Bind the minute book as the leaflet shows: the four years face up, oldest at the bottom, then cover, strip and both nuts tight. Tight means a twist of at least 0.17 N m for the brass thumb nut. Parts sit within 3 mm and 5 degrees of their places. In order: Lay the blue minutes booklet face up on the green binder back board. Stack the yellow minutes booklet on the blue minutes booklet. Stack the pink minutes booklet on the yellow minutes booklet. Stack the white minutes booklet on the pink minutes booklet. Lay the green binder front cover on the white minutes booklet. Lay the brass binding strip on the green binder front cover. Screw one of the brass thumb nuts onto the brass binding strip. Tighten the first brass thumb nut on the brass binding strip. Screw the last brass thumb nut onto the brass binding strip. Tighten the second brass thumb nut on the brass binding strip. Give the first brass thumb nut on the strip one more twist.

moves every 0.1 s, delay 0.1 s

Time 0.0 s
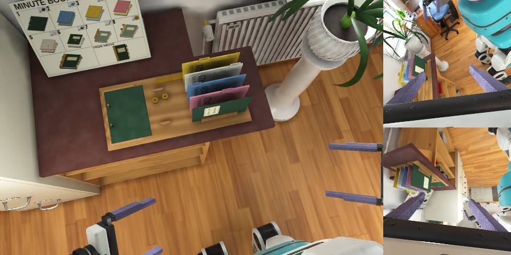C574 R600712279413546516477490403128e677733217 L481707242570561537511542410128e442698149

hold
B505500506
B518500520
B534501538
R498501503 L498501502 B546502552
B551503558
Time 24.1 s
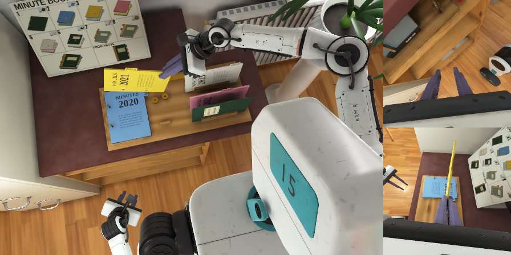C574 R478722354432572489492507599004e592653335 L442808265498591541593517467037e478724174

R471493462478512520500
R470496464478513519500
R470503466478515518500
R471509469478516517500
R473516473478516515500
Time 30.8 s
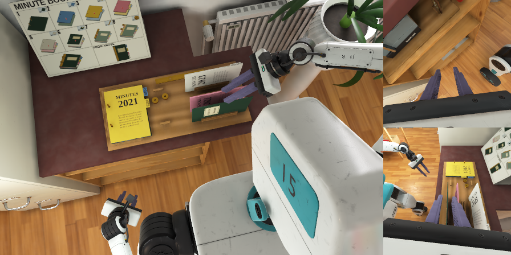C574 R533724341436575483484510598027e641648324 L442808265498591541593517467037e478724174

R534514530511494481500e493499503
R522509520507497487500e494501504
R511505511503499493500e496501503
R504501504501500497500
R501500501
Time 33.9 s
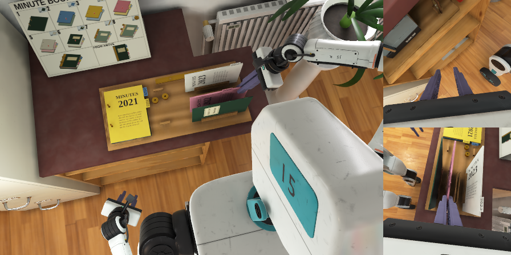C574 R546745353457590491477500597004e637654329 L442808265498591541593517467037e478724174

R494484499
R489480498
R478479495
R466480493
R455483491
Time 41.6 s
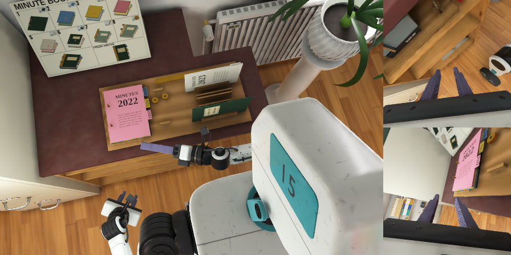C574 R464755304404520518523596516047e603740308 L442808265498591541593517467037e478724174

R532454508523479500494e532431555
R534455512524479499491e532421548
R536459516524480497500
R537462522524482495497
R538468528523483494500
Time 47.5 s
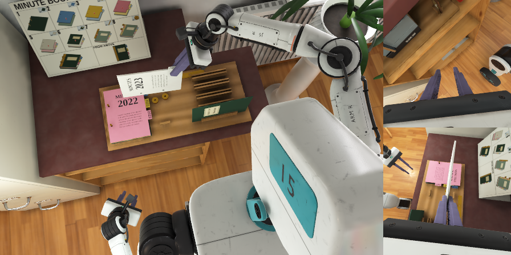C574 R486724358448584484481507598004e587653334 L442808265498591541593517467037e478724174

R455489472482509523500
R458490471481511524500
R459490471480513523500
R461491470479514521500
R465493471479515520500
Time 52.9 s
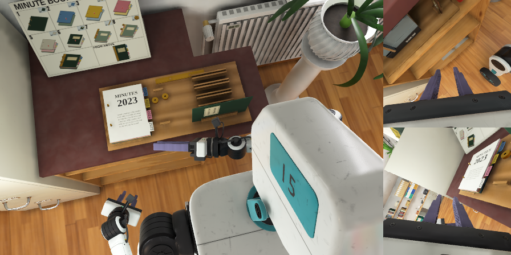C574 R476745304401517502516591538033e615728321 L442808265498591541593517467037e478724174

R547464515526479494500
R545467520526481493497
R544471525526482492500
R544476530526484490500
R546482534526485487500e518426485
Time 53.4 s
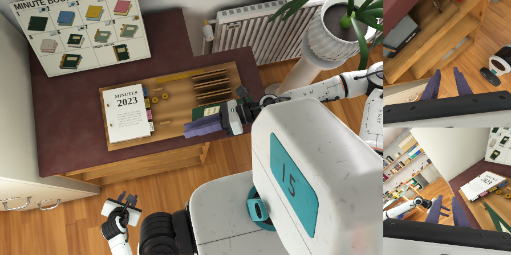C574 R501727312408532478502561580027e634681334 L442808265498591541593517467037e478724174

R549487538527486484500e515434479
R552494540527487480500e510442477
R554502539526487478500e503451478
R555510535522488476500e500465483
R554516530519489475500e501481489
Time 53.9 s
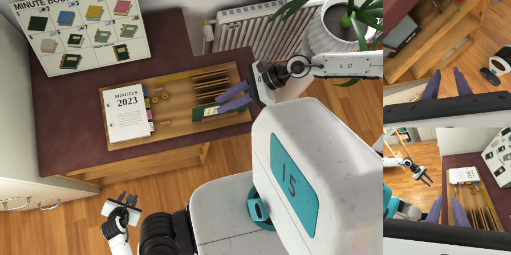C574 R528723332429568481489517598027e642648324 L442808265498591541593517467037e478724174

R546517523514492479500e501492495
R533513515509495484500e500498499
R518508508504497490500e498500501
R507503503e498500501
Re498500501
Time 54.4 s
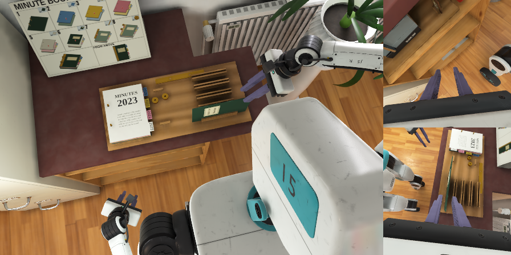C574 R548730342456589490478500598027e643644321 L442808265498591541593517467037e478724174

hold
R500500501501500499496
R500506501
R500514501500500500492
R500522501e499513508
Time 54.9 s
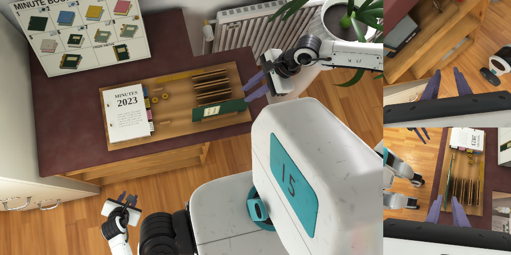C574 R548731342458590491478499598023e642644321 L442808265498591541593517467037e478724174

R500528501e499517509
R500527501e499516508
R501523500e499512506
R500514500
hold
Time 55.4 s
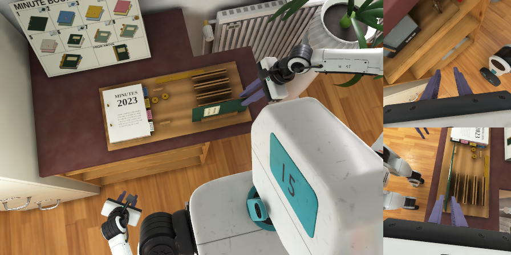C574 R548744342457590490478500598019e641651325 L442808265498591541593517467037e478724174

hold
R500499500501500500481
hold
hold
hold
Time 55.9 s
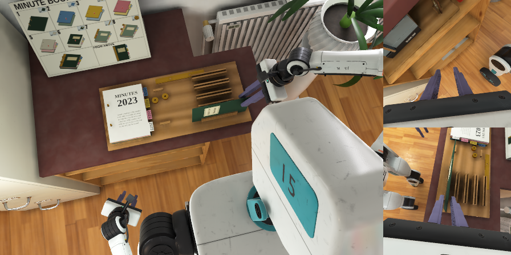C574 R548745342457590491478499598019e641652326 L442808265498591541593517467037e478724174

hold
hold
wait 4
R500501501
hold
hold
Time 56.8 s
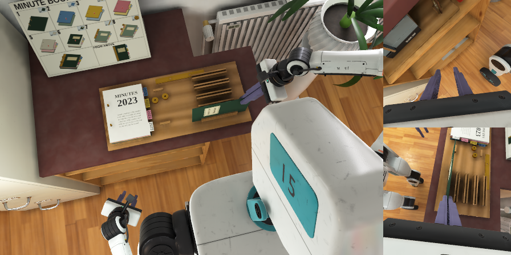C574 R548745342457590491478499598002e641652326 L442808265498591541593517467037e478724174

R500497501
R499492500
R495484500500500500500
R490478498
R480475497499501501500
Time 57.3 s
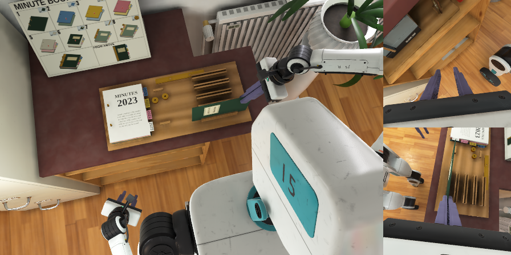C574 R548742342458590491478500598002e641650325 L442808265498591541593517467037e478724174

R470475495497502504500
R462479495494504507500
R457484495490507511500
R455490496485510515500
R455496498481513518500
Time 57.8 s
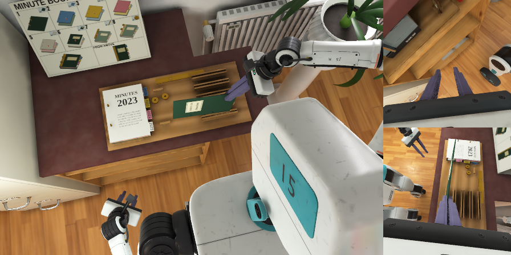C574 R531730340449585485484507598002e633648328 L442808265498591541593517467037e478724174

R456502499480514519500
R456507499480514519500
R456511498479515518500
R457513499479516516500
R457515498479517515500
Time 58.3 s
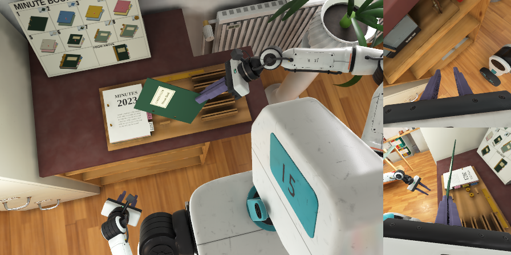C574 R504732338419552475502545589002e627676336 L442808265498591541593517467037e478724174

R457517496479517514500
R458519495479518513500
R459520494478519511500
R461521491478519510500
R462522489478519508500
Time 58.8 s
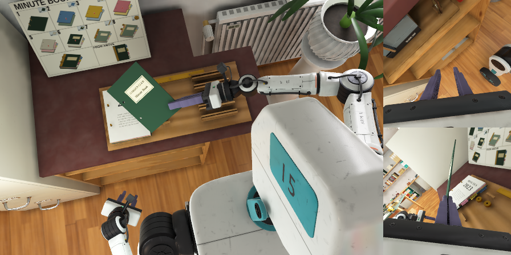C574 R481742335404524490513578561002e616708333 L442808265498591541593517467037e478724174

R463523487478519506500
R464524486478519505500
R468524486479519503500
R473522487482517501500e470536466
R480517490487513500500
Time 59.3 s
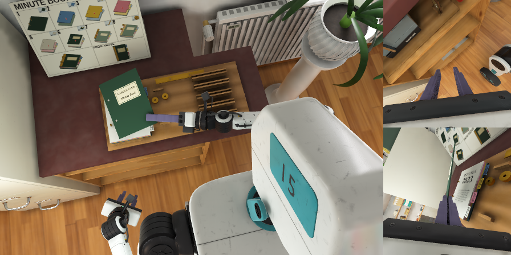C574 R463753329402517513520596522002e604731318 L442808265498591541593517467037e478724174

R487511493491508500500
R495505496
R499501498499501500500
hold
hold
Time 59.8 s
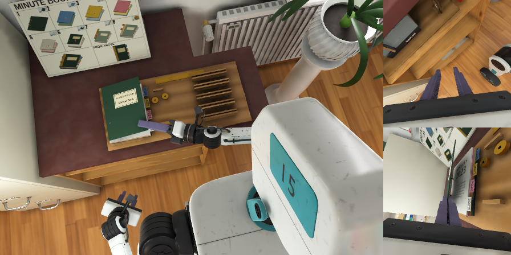C574 R457758326405520524522597505002e596738310 L442808265498591541593517467037e478724174

hold
hold
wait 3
R500501499
R500502499
R499504499501500501500
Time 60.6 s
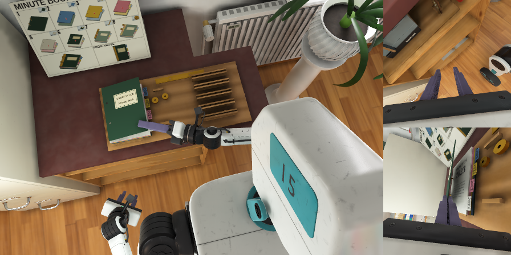C574 R457759325405520524522597505002e596738310 L442808265498591541593517467037e478724174

R500506499
R500506499
R500505500
R500505500
R500505500
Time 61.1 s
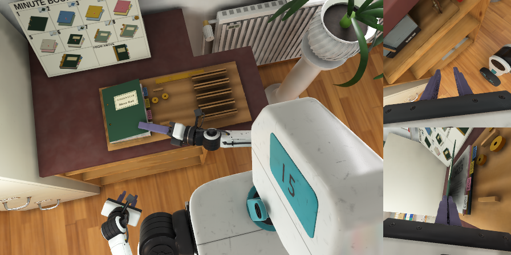C574 R457762325405520524521598505002e596740307 L442808265498591541593517467037e478724174

hold
hold
R500500500
hold
R500500500500500500537
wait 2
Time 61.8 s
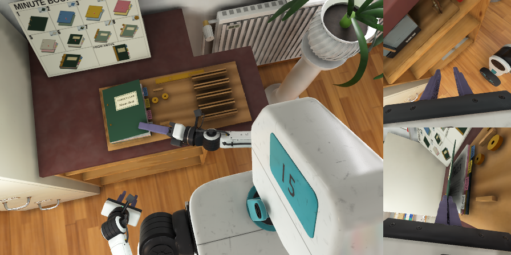C574 R457763325405520524522597505002e596741306 L442808265498591541593517467037e478724174

hold
hold
hold
hold
hold
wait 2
